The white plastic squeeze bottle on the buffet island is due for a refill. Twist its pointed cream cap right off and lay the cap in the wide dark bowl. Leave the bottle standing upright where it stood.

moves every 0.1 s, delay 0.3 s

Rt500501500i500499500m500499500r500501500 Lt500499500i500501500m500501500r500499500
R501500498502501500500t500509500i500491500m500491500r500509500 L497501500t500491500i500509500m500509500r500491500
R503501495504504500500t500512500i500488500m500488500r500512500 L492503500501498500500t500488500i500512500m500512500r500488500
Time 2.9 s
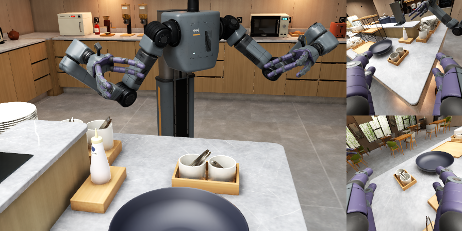C521 R452577550577532445437523426151t522413676i522587676m478587676r478413676e432626661 L611579589417533456461522589151t522588676i522412676m478412676r478588676e639607711

R506503489509508500500t500511500i500489500m500489500r500511500 L484508499501496500500t500489500i500511500m500511500r500489500
R509504484514513500500t500508499i500490499m500490499r500510499 L475511499502495500500t500492500i500511500m500511500r500489500
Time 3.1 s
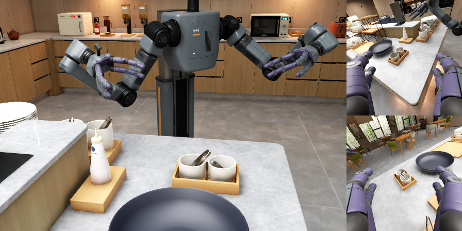C521 R452577550577532445437523426151t522413676i522586676m478586676r478414676e432626661 L611579589417533456461522589151t522587676i522413676m478413676r478587676e639607711

R511505478517518500500t500505500i500489500m500489500r500511500 L467515498502493500500t500495500i500511500m500511500r500489500
R514506473518522500500t500505500i500489500m500489500r500511500 L461518497502491500500t500495500i500511500m500511500r500489500
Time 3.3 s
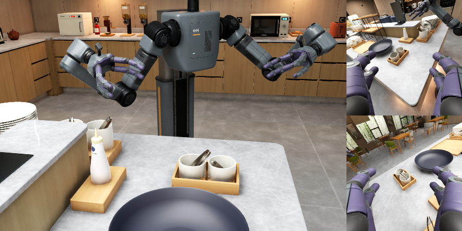C521 R453578548574535443434526430135t522423676i522577676m478577676r478423676e431625661 L608580589417533454460522589136t522578676i522422676m478422676r478578676e639607712

R515507471517526499500t500506500i500488500m500488500r500512500 L458519497502491500500t500494500i500511500m500511500r500489500
R516507471516528497500t500508500i500489500m500489500r500511500e489489484 L458518497502491501500t500493500i500511500m500511500r500489500
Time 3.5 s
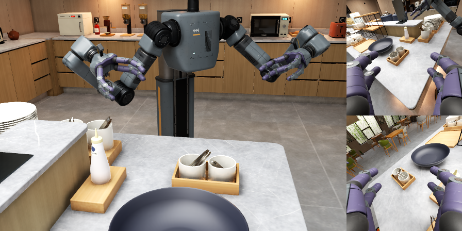C521 R454579545570540441429532438128t522426676i522573676m478573676r478427676e429624660 L604582589419534453457521588128t522574676i522426676m478426676r478574676e637610714

R516508472514529496500t500508500i500490500m500490500r500510500e492490480 L458519497502490501500t500492500i500504500m500505500r500496500
R516508471511530496500t500508500i500495500m500495500r500505500e493489478 L458520497502490501500t500492500i500505500m500505500r500495500
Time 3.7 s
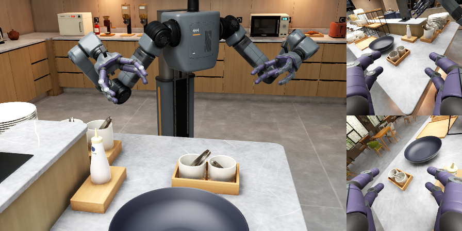C521 R457581539560548437420540455118t522429676i522566676m478566676r478434676e425621658 L596586588422535448451519585118t522571676i522433676m478433676r478567676e635613718

R516508471508530496500t500509500i500496500m500496500r500504500e495489475 L457520497501491502500t500491500
R516507471505531495500t500509500 L457519498501491502500t500497500i500511500m500511500r500489500
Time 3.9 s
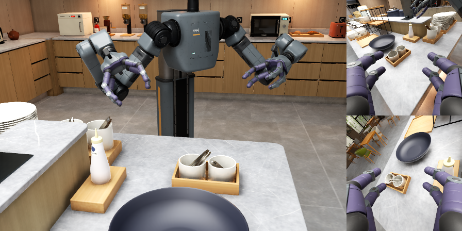C521 R460583531545557431414548483103t522435676i522558676m478558676r478442676e422618655 L584591587427536442444517581105t522565676i522441676m478441676r478559676e632616721

R514507472504531494500t500503500i500489499m500489499r500511499 L458519498501490502500i500501500m500501500r500499500
R510507473503529493500i500499500m500499500r500501500 L458519497501490503500t500499500i500505500m500505500r500495500
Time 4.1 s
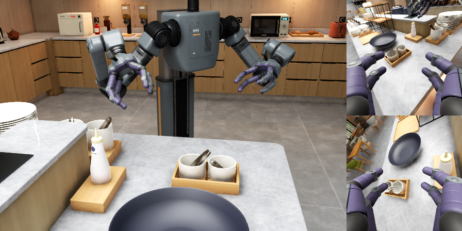C521 R463585524530561427414551507095t522440676i522555676m478555676r478445676e420616650 L575596586431536437438515577098t522560676i522443676m478443676r478557676e629619724

R501507476506526491500t500504500i500494500m500494500r500506500 L457520497500491503500i500496500m500496500r500504500
R490506481511523490500t500502500i500505500m500505500r500495500 L457520497499491503500
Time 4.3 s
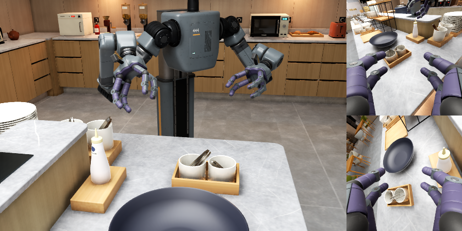C521 R466587518516563424420554528088t522446676i522553676m478553676r478447676e420613644 L566600585435535433433514573090t522557676i522448676m478448676r478552676e625623726

R479505485516520488500e498475467 L457519497499491503500
R471503488521517487500i500504500m500504500r500496500e490464469 L457520497500491503500
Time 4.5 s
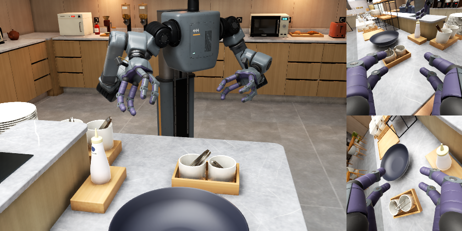C521 R467588513506564424428556542083t522445676i522548676m478548676r478452676e420610636 L559603585438535430428512569091t522558676i522447676m478448676r478553676e619627728

R466502489523517488500e485454471 L457520497499491503500
R465502490524518489500e490454472 L457520497499490504500
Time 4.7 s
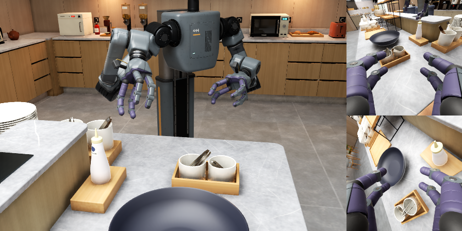C521 R464590508497572431445557562082t522448676i522550676m478550676r478450676e421607629 L548609584443533425423510563091t522556676i522446676m478446676r478554676e611631729

R467503491524518491500 L459519498498491504500
R469503491522517492500 L462518497498492504500
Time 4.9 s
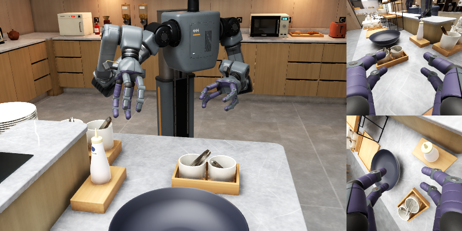C521 R457592506497583444460550577085t522448676i522552676m478552676r478448676e419599622 L538613583447531421419508557092t522556676i522445676m478445676r478555676e600635730

R473503492519515494500e499459480 L467516497498493504500
R479502494514511497500 L476511499499495503500
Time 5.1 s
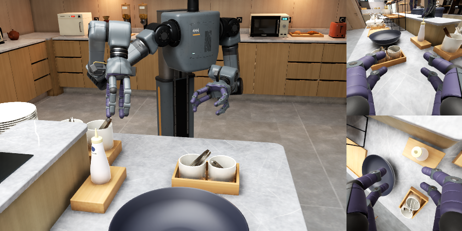C521 R449593504498592461475537590086t522448676i522552676m478552676r478448676e416589616 L529617582452529417414505551092t522556676i522445676m478445676r478555676e587638733

R484500496510509499500 L483508500499496502500
R489501496508508499500 L486507500499497502500
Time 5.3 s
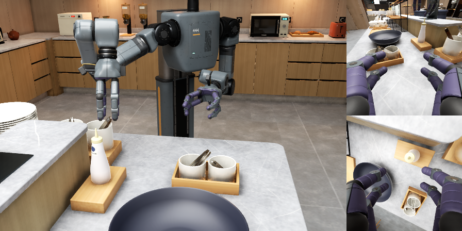C521 R444593503499596473486526595086t522447676i522552676m478552676r478448676e416580610 L523620582455527415412504548092t522556676i522445676m478445676r478555676e575639737

R489501496507507499500e506485490 L486507499499497502500
R489502496507506500500e508488490 L487507499
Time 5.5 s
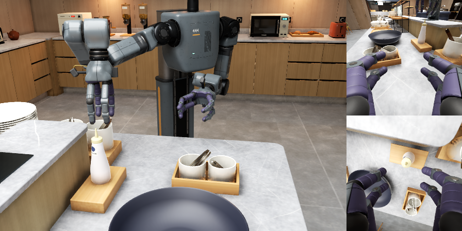C521 R438594502500599487497513599086t522447676i522552676m478552676r478448676e416572606 L516623581458525413410502543092t522556676i522445676m478445676r478555676e566639739

R491501497505505500500 L489505499499498501500
R497500499503502500500 L495502500
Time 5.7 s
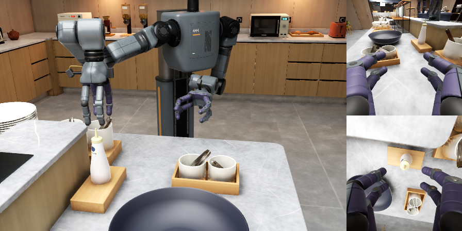C521 R436594502500600493503507600086t522447676i522552676m478552676r478448676e418568604 L513624581460524411409501541092t522556676i522445676m478445676r478555676e561638741

hold
L501500501
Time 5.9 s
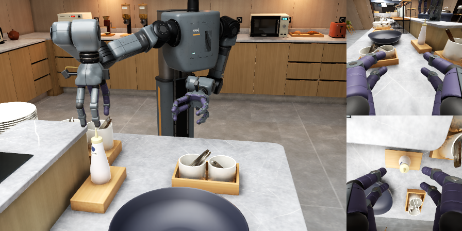C521 R434595501500600498506503600086t522447676i522552676m478552676r478448676e419565602 L511626581461523411408501540092t522556676i522445676m478445676r478555676e557637742

hold
R500500500
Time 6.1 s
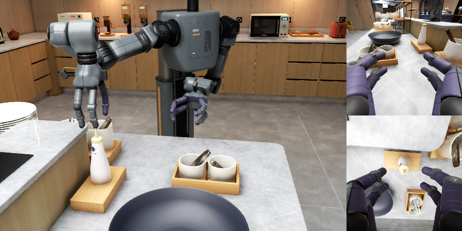C521 R433595501500600500508500600086t522447676i522552676m478552676r478448676e421565600 L509626581462522410408500539092t522556676i522445676m478445676r478555676e554636743

Rt500502500i500498500m500498500r500502500
R500503500t500510500i500490500m500490500r500510500
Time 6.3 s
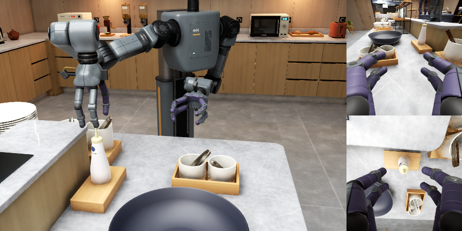C521 R433595501500600500508500600086t522447676i522552676m478552676r478448676e421565600 L509626581462522410408500539092t522556676i522445676m478445676r478555676e554636743

R501507501t500512500i500488500m500488500r500512500
R501514501t500512500i500488500m500488500r500512500e492496507
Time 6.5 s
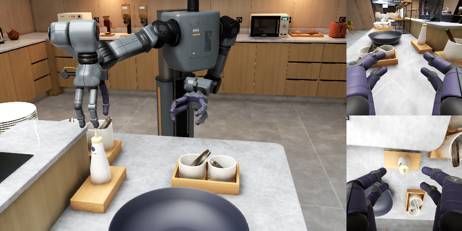C521 R433595501500600500508500600086t522448676i522552676m478552676r478448676e421565600 L509626581462522410408500539092t522556676i522445676m478445676r478555676e554636743

R501522500t500503500i500498500m500498500r500502500
R500526500t500513497i500481496m500481496r500519496
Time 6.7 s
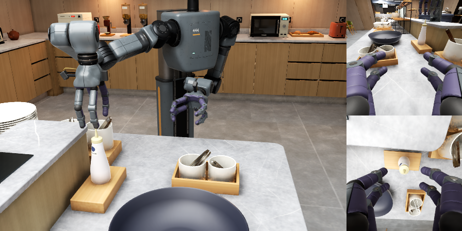C521 R433596501500600500508500600076t522453676i522548676m478548676r478452676e421565600 L509626581462522410408500539092t522556676i522445676m478445676r478555676e554636743

R501528500t500505500i500495500m500495500r500505500
R501524500i500496500m500496500r500504500
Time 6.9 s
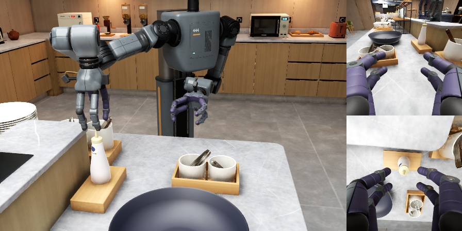C521 R433599501499600500508500600061t522460676i522541676m478541676r478459676e419565601 L509626581462522410408500539092t522556676i522445676m478445676r478555676e554636743

R500519500r500497502
R500513500
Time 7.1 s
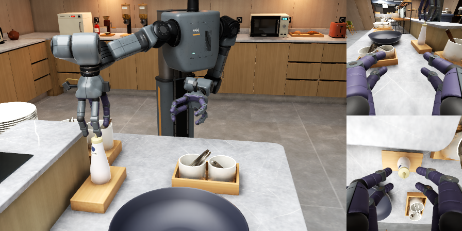C521 R433606501500600500508500600050t522465675i522534675m478534675r478466675e418565603 L509626581462522410408500539092t522556676i522445676m478445676r478555676e554636743

R500509500
R500505500
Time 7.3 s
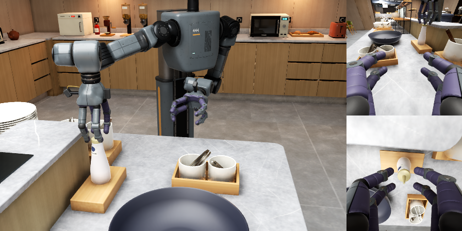C521 R433610501500600500508500600048t522466676i522533675m478533675r478467675e417566603 L509626581462522410408500539092t522556676i522445676m478445676r478555676e554636743

hold
hold
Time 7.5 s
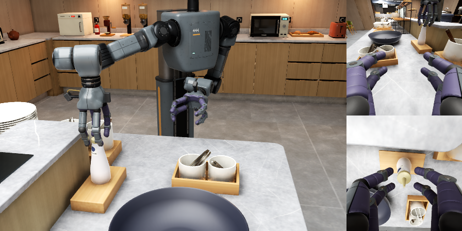C521 R433613501500600500508500600050t522465676i522534675m478534675r478465676e417567604 L509626581462522410408500539092t522556676i522445676m478445676r478555676e554636743

hold
hold
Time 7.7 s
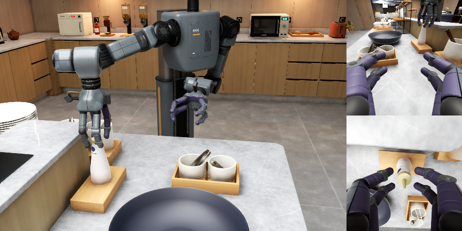C521 R433614501500600500508500600050t522465676i522534675m478534675r478465676e417567604 L509626581462522410408500539092t522556676i522445676m478445676r478555676e554636743

hold
R501499501
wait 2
Rt500504500i500497501m500497501r500503500
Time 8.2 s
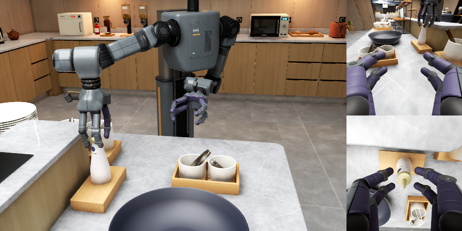C521 R433614501500600500508500600050t522465676i522534675m478534675r478465676e417567604 L509626581462522410408500539092t522556676i522445676m478445676r478555676e554636743

Rt500521500i500489502m500489502r500512501
Rt500521500i500483498m500487501r500518497
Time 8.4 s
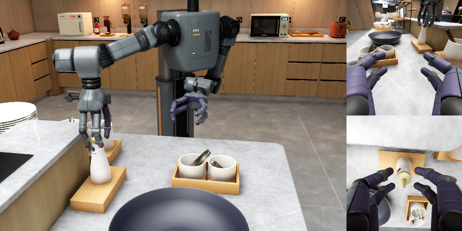C521 R434614501500600500508500600050t522465676i522534675m478534675r478465676e417567604 L509626581462522410408500539092t522556676i522445676m478445676r478555676e554636743

Rt500522499i500481496m500486500r500519496
Ri500480494m500484497r500519494
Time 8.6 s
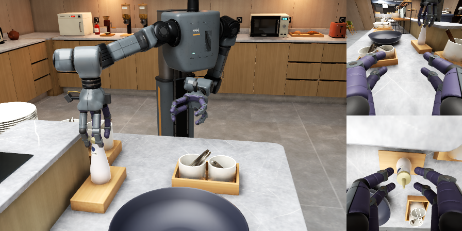C521 R434614501500600500508500600047t522467676i522534676m478534676r478467676e417567604 L509626581462522410408500539092t522556676i522445676m478445676r478555676e554636743

Rt500506499i500483495m500484497r500517495
Rt500503499i500484495m500483496r500516495
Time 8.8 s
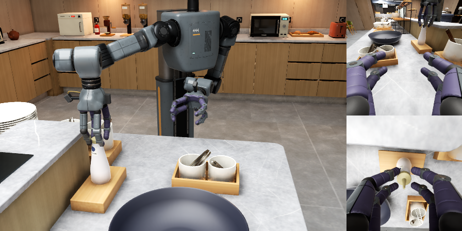C521 R433614501500600500508500600025t522481676i522526677m478527677r478475676e417567604 L509626581462522410408500539092t522556676i522445676m478445676r478555676e554636743

Rt500504498i500483494m500483495r500517494
Rt500506497i500483493m500483494
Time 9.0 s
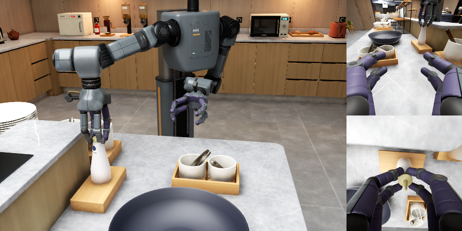C521 R434614501500600500508500600003t522491676i522513673m478518676r478486673e417567604 L509626581462522410408500539092t522556676i522445676m478445676r478555676e554636743

Rt499509495i500485493m500485494
Rt499511494i500487494
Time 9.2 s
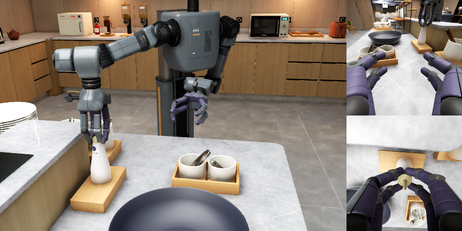C521 R434614501500600500508500600001t522490676i522510673m478516677r478487673e417567604 L509626581462522410408500539092t522556676i522445676m478445676r478555676e554636743

Rt499512493m501487495r501516493
R500499500
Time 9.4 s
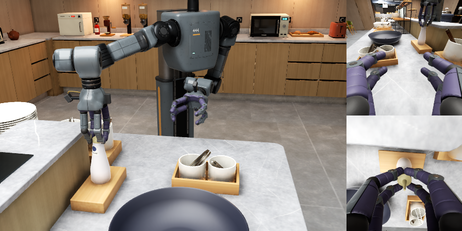C521 R434614501500600500508500600000t523490676i522508673m478515677r478487674e417567604 L509626581462522410408500539092t522556676i522445676m478445676r478555676e554636743

R501497500
R504494501500501500500
R512488503499505500500
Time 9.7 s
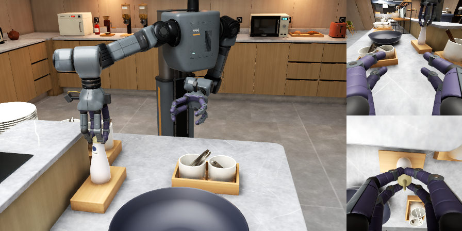C521 R434614501500600500508500600000t522492675i522509673m478515677r478487674e417567604 L509626581462522410408500539092t522556676i522445676m478445676r478555676e554636743

R520484505499509500500
R531482508500516500500
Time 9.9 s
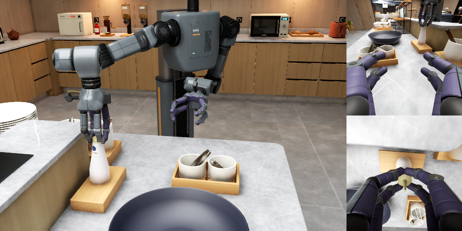C521 R434614501500600500508500600000t522492674i522509673m478515677r478487674e417567604 L509626581462522410408500539092t522556676i522445676m478445676r478555676e554636743

R541482512500522500500e503498496
R545486518500527500500 L501500500
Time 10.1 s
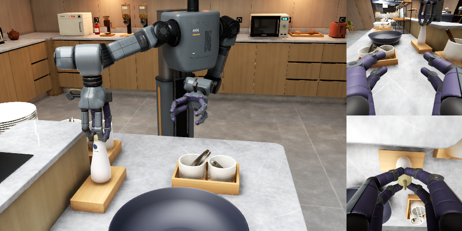C521 R435613501500600500510500600000t523492674i522509673m478515677r478487674e417567604 L509626581462522410408500539092t522556676i522445676m478445676r478555676e554636743

R544489524500531500500e496496503
R541493531500533500500e490487507
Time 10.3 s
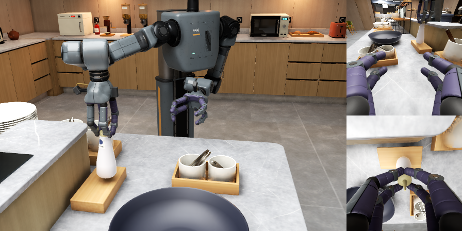C521 R442608503500600499523501597000t523492674i522509673m478515677r478487674e418567604 L509626581462522410408500539092t522556676i522445676m478445676r478555676e554636743

R536496535500532499500e482469513
R528499531501525499500e482455513
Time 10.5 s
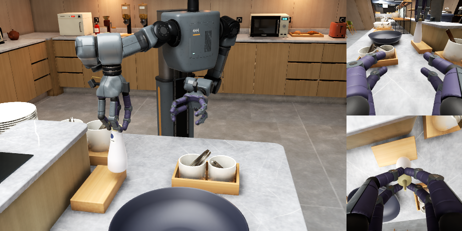C521 R452605507500600499542501591000t523493674i522509673m478515677r478487674e417566604 L509626581462522410408500539092t522556676i522445676m478445676r478555676e554636743

R522499524501519499500e489450510
R518499520501516498500e494459508
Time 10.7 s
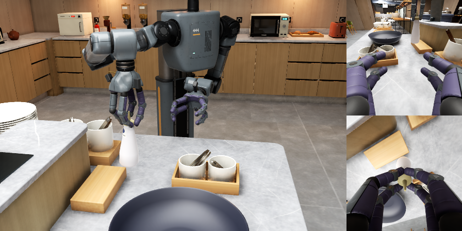C521 R461603513499600499563502578000t523493674i522509673m478515677r478487674e415564605 L509626581462522410408500539092t522556676i522445676m478445676r478555676e554636743

R516500519501516498500e496470508
R511499513500512499500 Le507503497
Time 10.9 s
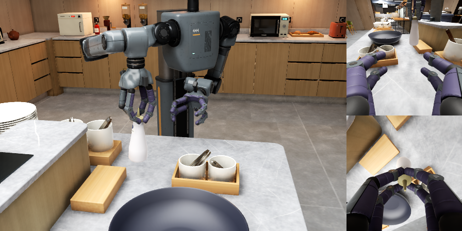C521 R468603520498600499577502564000t523493674i522509673m478515677r478487674e411554608 L509626581462522410408500539092t522556676i522445676m478445676r478555676e554636743

R505500506 Le520506494
Le528506491
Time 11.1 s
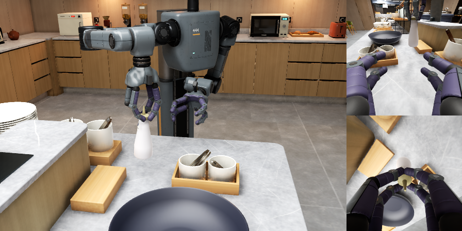C521 R472603524499600499584501553000t523493674i522509673m478515677r478487674e410545610 L509626581462522410408500539092t522556676i522445676m478445676r478555676e554636743

Le530505490
Le530504490
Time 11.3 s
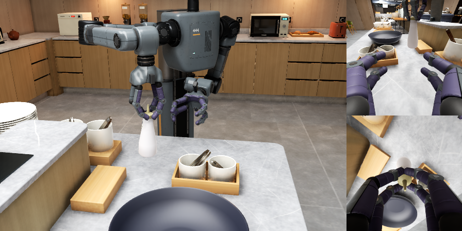C521 R474603527499600500589501546000t523493674i522509673m478515677r478487674e410541611 L509626581462522410408500539092t522556676i522445676m478445676r478555676e555637742

Le530502489
Le530501488
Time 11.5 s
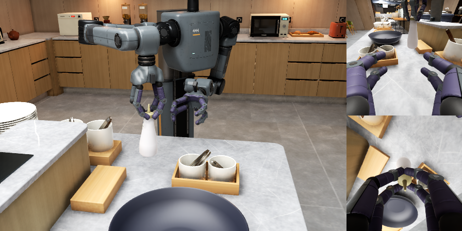C521 R475603528499600499590501544000t523493674i522509673m478515677r478487674e409541611 L509626581462522410408500539092t522556676i522445676m478445676r478555676e561638741

Le530500487
R501500502500502500500 L501500499e528499487
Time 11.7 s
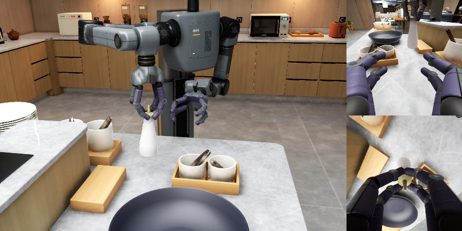C521 R475603528499600500590501544000t523493674i522509673m478515677r478487674e409541611 L509626581462522410408500539092t522556676i522445676m478445676r478555676e567639738

R513499516500513500500 L499501495e516499487
R528498533500526500500 L495502489
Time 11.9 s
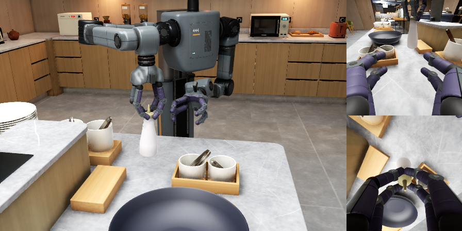C521 R475603528500600500590501544000t523493674i522509673m478515677r478487674e409541611 L509626581462523410408500539092t522556676i522445676m478445676r478555676e574639736

R535498542500532500500 L492505480
R535499542500533500500 L489506471
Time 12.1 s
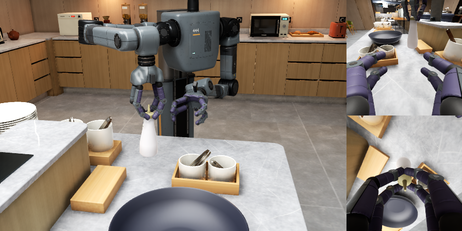C521 R475603528500600500590501543000t523493674i522509673m478515677r478487674e409540611 L509626581462523410408500539092t522556676i522445676m478445676r478555676e580639733

R532500537500531499500 L487508466
R528501531501527499500 L486509465501500500500e486496469
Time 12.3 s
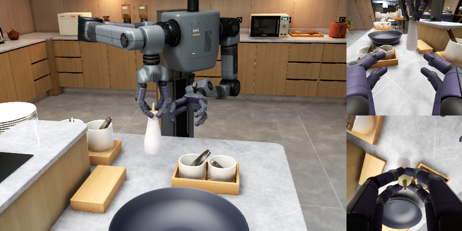C521 R481603535499600500597501526000t523493674i522509673m478515677r478487674e409537613 L508627578462523410408500539092t522556676i522445676m478445676r478555676e580639730

R520500523501519499500 L487508470
R513500515501512499500 L490505477
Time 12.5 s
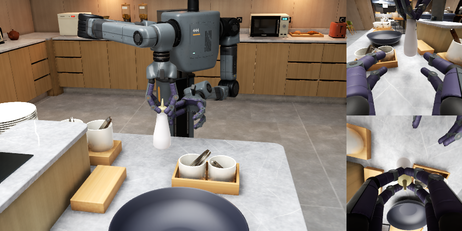C521 R489602544499600499600501501000t523493674i522509673m478515677r478487674e409535613 L506628572462522410408500539092t522556676i522445676m478445676r478555676e577639725

R507499508 L493504485e495497485
R502499503500502500500 L496502491e501498488
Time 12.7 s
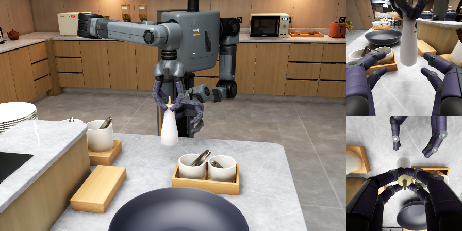C521 R495602551499600499598501480000t523493674i522509673m478515677r478487674e409535613 L503630564462523410408500539092t522556676i522445676m478445676r478555676e573638718

R500499500500500500500 L498501495e502499494
Le501499498
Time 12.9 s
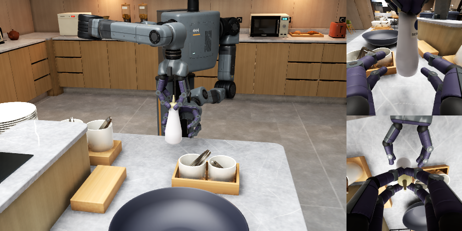C521 R498603554499600500596500470000t523493674i522509673m478515677r478487674e409535613 L500632559462523410408500539092t522556676i522445676m478445676r478555676e570637713

hold
hold
